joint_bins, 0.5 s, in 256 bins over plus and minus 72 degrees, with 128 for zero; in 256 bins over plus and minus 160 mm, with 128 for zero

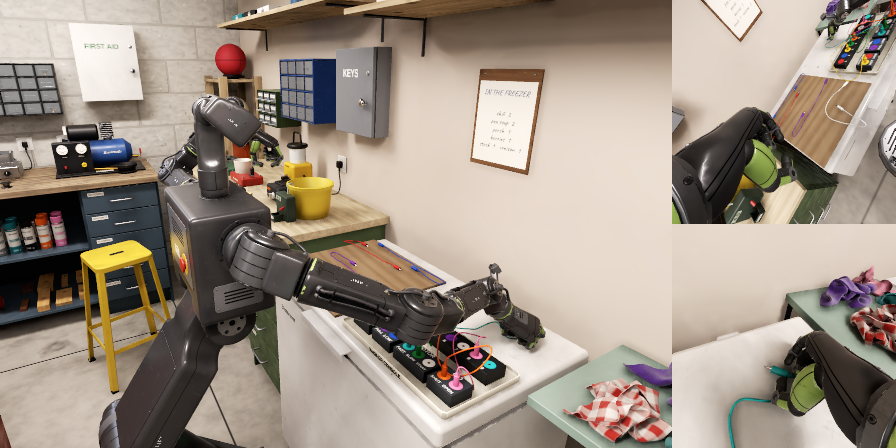R joints 65 35 -73 54 37 -49 92, 710 -338 1, 32 27 -91, 64 -77 0, 11, tips 18 29 107, 17 66 107, 6 44 74, -10 40 67, -22 39 60. L joints 99 94 -50 111 115 -99 -2, 302 400 367, -1 0 -100, -87 50 0, 12, tips 18 -28 106, 18 -66 108, 7 -44 74, -10 -40 66, -22 -39 59. Torso joints 430. Base. Camera -212 -937 686, 47 81 -34, 86 -50 0

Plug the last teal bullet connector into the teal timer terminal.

127 127 128 126 127 129 128 29 128 128 128 128 128 128 128 128 128 128 128 128 128 128 128 128 128 128 128 128 128 128 31 128 128 128 128 128 128 128 128 128 128 128 128 128 128 128 128 128 128 128
